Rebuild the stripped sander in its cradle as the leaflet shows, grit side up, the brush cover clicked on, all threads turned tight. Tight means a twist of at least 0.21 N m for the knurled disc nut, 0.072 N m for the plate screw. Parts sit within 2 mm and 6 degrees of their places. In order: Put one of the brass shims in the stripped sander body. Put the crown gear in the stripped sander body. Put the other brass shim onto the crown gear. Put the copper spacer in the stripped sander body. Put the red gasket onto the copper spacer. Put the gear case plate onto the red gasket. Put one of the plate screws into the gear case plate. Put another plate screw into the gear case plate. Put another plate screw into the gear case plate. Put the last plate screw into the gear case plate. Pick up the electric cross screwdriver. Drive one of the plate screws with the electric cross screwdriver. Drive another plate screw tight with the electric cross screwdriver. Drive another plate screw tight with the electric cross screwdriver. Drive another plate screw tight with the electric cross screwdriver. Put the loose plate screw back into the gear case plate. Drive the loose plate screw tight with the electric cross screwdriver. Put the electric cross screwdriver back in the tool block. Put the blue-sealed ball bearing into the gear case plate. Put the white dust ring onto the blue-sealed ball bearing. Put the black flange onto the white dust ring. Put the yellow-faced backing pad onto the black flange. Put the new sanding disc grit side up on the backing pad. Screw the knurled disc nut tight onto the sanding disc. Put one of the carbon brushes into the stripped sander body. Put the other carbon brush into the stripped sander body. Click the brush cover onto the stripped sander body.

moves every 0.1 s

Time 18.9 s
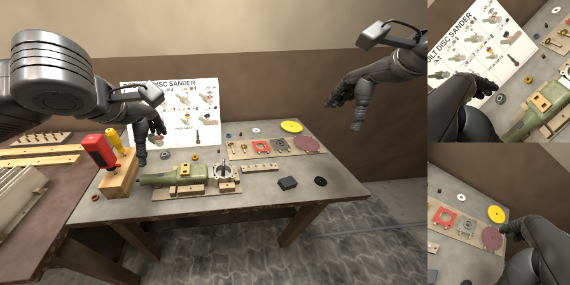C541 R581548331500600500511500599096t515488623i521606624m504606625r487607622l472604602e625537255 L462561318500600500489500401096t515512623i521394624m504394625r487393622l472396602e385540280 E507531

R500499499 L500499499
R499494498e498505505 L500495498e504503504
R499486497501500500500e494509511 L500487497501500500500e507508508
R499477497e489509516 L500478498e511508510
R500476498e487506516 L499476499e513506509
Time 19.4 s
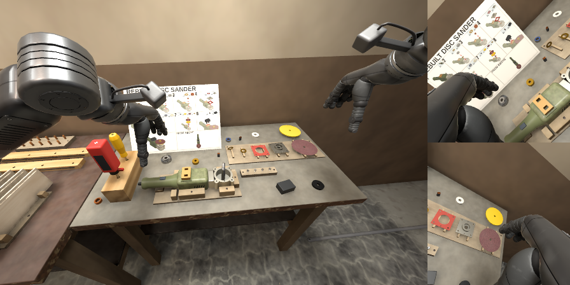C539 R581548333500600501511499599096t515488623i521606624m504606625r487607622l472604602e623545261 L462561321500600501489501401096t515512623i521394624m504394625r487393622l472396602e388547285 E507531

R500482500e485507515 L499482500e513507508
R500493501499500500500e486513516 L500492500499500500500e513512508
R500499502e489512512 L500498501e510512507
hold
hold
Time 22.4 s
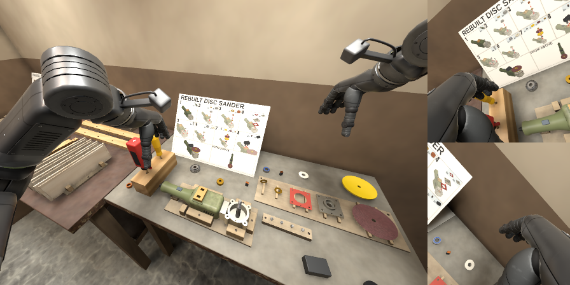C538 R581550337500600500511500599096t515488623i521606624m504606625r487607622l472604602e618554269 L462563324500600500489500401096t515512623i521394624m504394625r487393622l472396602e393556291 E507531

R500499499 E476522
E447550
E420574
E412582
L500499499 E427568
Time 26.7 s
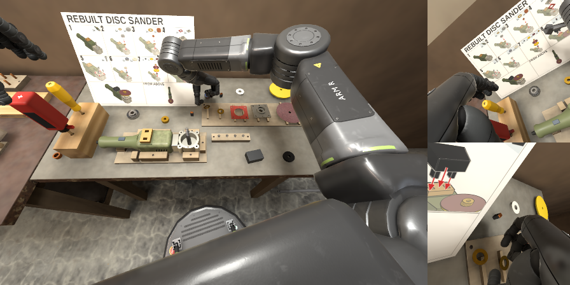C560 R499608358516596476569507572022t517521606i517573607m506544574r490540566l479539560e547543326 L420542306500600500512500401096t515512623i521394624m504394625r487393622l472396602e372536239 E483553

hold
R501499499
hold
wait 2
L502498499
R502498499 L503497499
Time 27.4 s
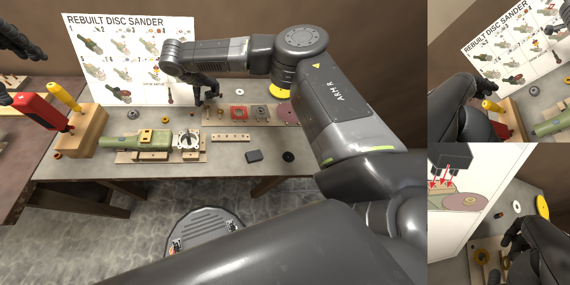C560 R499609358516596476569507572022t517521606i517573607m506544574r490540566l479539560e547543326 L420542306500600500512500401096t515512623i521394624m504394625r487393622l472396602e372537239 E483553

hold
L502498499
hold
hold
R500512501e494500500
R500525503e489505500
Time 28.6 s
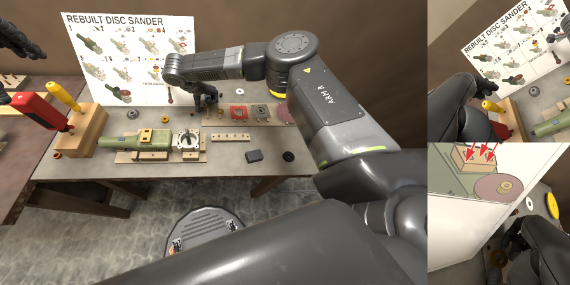C560 R498618359516596476569507572022t517521606i517573607m506544574r490540566l479539560e544546325 L420541305500600500512500401096t515512623i521394624m504394625r487393622l472396602e372536239 E483553

Rt500505500i500495500
R501500499
Ri500495500
Ri500495500
Rt500501500i500495500
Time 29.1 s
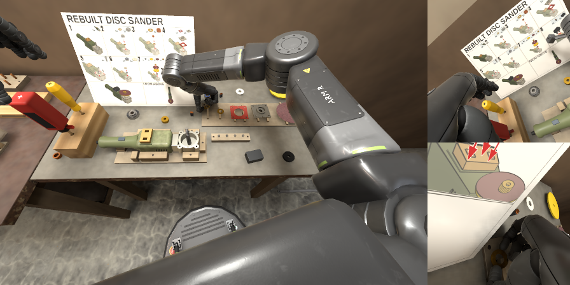C560 R498618359516596476569507573013t517526606i517566608m506544574r490540566l479539560e544546325 L420541305500600500512500401096t515512623i521394624m504394625r487393622l472396602e372536239 E483553

Rt500502500i500495500
Rt500499500i500499500
Rt500501499i500499499m500500499r500500498l500500499
Rm500500497r500500497l500500497
R501497500t500503499i500497499r500500497
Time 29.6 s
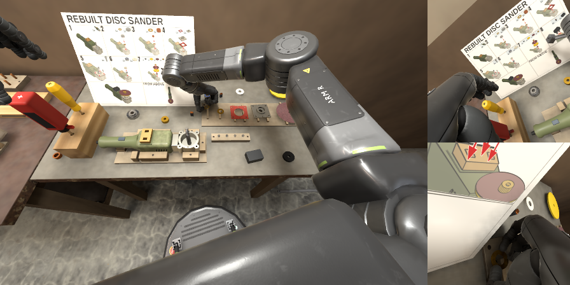C560 R498618359516596476569507572012t517527606i518564608m506544572r490540564l479539558e544546325 L420541305500600500512500401096t515512623i521394624m504394625r487393622l472396602e372536239 E483553

R501493500m500500497r500500497l501500497
R500484496501499501500m500500497r500501498l500501498
R499473490503496502500r500501498
R496462479506492505500l500501499
R493456468509487508500e525469499
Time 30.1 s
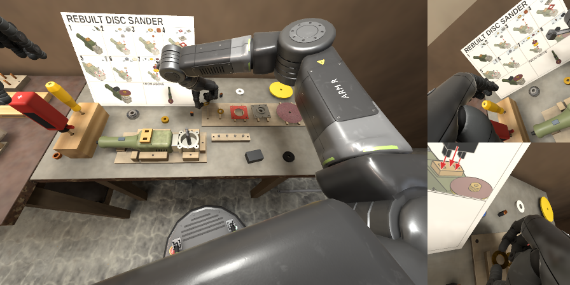C560 R497608354513597482563506577011t517528606i518564608m506544568r490541561l479540555e548541325 L420541305500600500512500401096t515512623i521394624m504394625r487393622l472396602e372536239 E483553

R491454459511484512500e528467497
R489455454511482514500i500496499m500500499r499501499
R489460451509482514500t501502499i501496498l500500499
R487467447508482514500r500501499
R486477444507483513500t500502499i501496498m500501499r500500499
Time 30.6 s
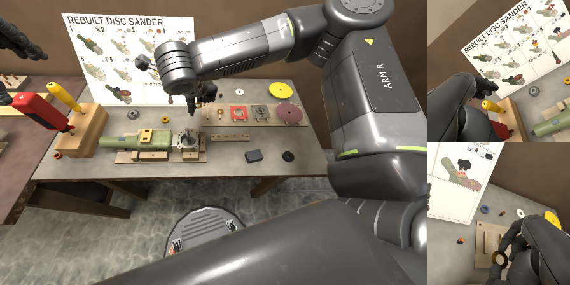C560 R491591336496600499540503592010t518528606i518564608m506544568r490542560l478540554e560529324 L420542306500600500512500401096t515512623i521394624m504394625r487393622l472396602e372536240 E483553

R484487441506484512500e497492499
R485496446504488509500e486495500
R488503456503492505500
R493505471
R497504486
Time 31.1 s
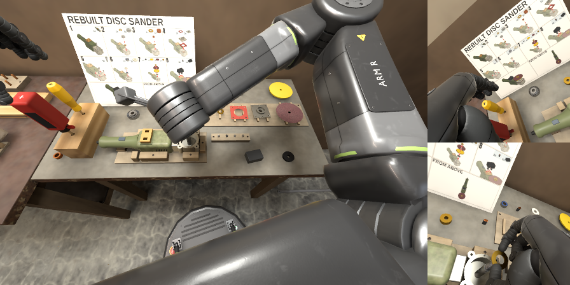C560 R484589313483599505523499597011t518528607i518564608m506544567r490541559l478540554e554527324 L420542306500600500512500401096t515512623i521394624m504394625r487393622l472396602e372536240 E483553

hold
hold
hold
R500501500
R499505501
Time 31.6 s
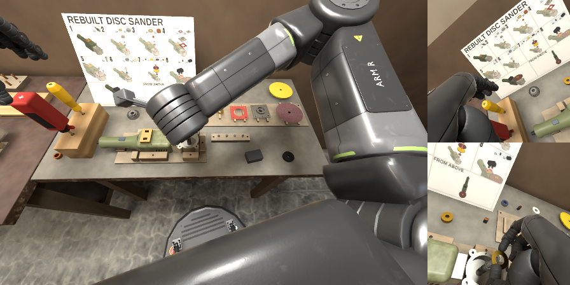C560 R484589313484599504523500597011t518528607i518564608m506544567r490541559l478540554e552527324 L420541306500600500512500401096t515512623i521394624m504394625r487393622l472396602e372536240 E483553

R499508501
R500508501
R501505500
hold
hold
hold
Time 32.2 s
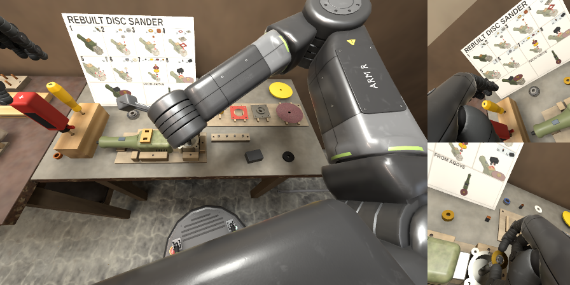C560 R483593313484599504523500597011t518528607i518564608m506544567r490541559l478540554e552529324 L420541306500600500512500401096t515512623i521394624m504394625r487393622l472396602e372536240 E483553

R501505499
R501512499
R501517499
R502517499
R502517499
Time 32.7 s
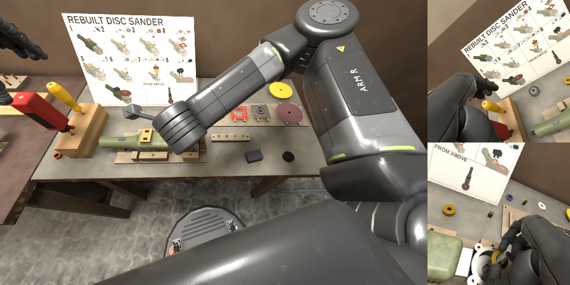C560 R483599313484599504523500597011t518528607i518564608m506545567r490541559l478540554e551533325 L420541306500600500512500401096t515512623i521394624m504394625r487393622l472396602e372536240 E483553

R501516499e496508501
R501517499e496508501
R501515500e497508501
R502510499t499501499i500497499e499507501
R501504499m500499501e500503501
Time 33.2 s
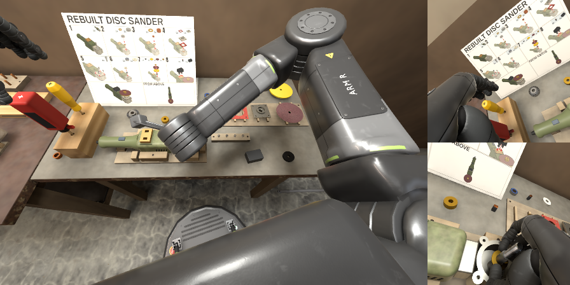C560 R484605313484599504523500597011t518528607i518564608m506545567r490541559l478540554e550537325 L420541306500600500512500401096t515512623i521394624m504394625r487393622l472396602e372536240 E483553

R501500499r500500501l501500501
hold
hold
Ri500498499
Rt499500500i500499500r500500499l500500499
Rt500499500i500501500
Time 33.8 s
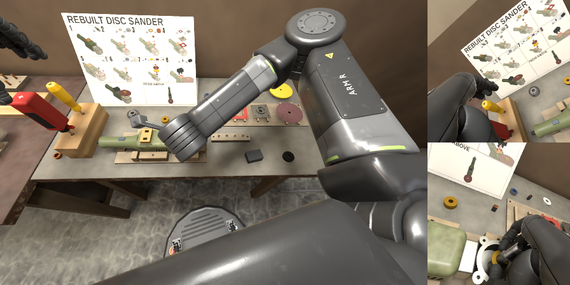C560 R483605313484599504523500597011t518528607i518564608m506544567r490541560l479540554e549537326 L420541306500600500512500401096t515512623i521394624m504394625r487393622l472396602e372536240 E483553

Rt500498500i500502500
Rt500497500i500503500
Rt500497500i500503500
Rt499496500i499506500m500500502r500500502l500500502
Rm500500503r500498503l500500503
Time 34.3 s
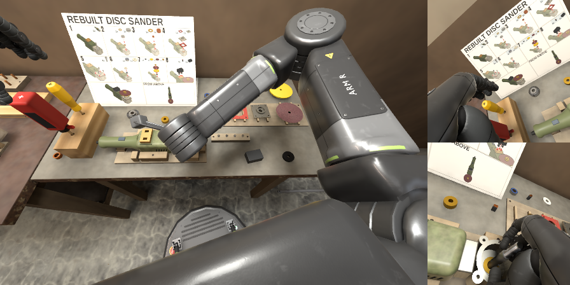C560 R484606313484599504523500597018t517523607i517570608m506544567r490541561l478540555e549537326 L420541306500600500512500401096t515512623i521394624m504394625r487393622l472396602e372536240 E483553

Rm500500504r500498503l500500503
Rm500500505r500499503
R500498500m500500506l500500502
R500494500m500501506r500500502
R500491500m500501507
R500490500m500501506r500501502l501499501
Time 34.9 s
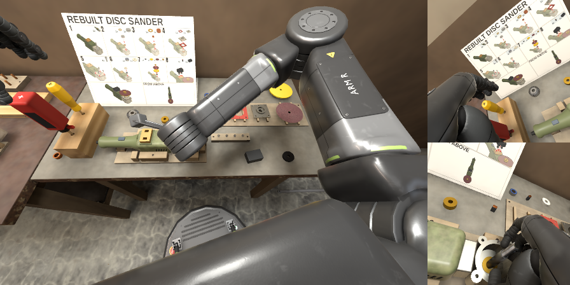C560 R484604313484599504523500597020t517522607i517572608m506544575r490540565l478540558e550536325 L420541306500600500512500401096t515512623i521394624m504394625r487393622l472396602e372536240 E483553

R501492500
Rm500500498
Rm500499498
Rm500499496
hold
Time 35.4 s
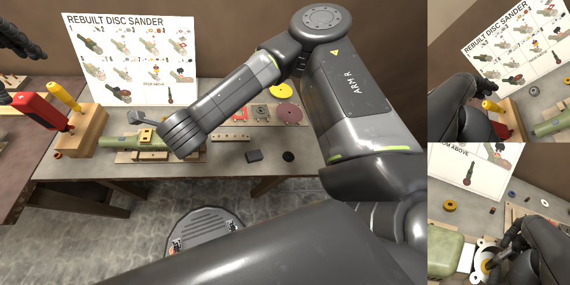C560 R484602313484599504523500597020t517522607i517572608m506543576r490540566l479539559e550535325 L420541306500600500512500401096t515512623i521394624m504394625r487393622l472396602e372536240 E483553

hold
Rt501498504i500503506m500500504
Rt501490513i501514515m499502521
Rt500477517i503525516m499524542
Rt499471511i506525509m500555543
Rt500478503i506517501m500553528
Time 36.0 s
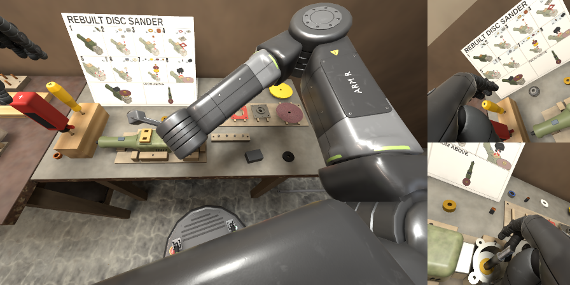C560 R484602313484599504523500597068t517500624i519598626m505567618r490540566l479539559e550535325 L420541306500600500512500401096t515512623i521394624m504394625r487393622l472396602e372536240 E483553

Rt498490499i504508499m501537508
Rt498495499m501518500
hold
hold
hold
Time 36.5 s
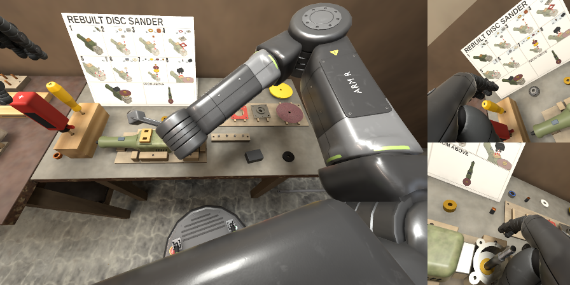C560 R484602313484599504523500597096t515487623i523606624m506607625r490540566l479539559e550535325 L420541306500600500512500401096t515512623i521394624m504394625r487393622l472396602e372536240 E483553

R498487501500494500500t500503501i500493501m500497500
R494477504500487499500t500508501i500488501m500491500
R488475508500478498500t500511501i500485501m500488500
R483482510500472497500t500512500i500487500m500488500e516486497
R477489514500467497500t500512500i500495500m500488500e517490498
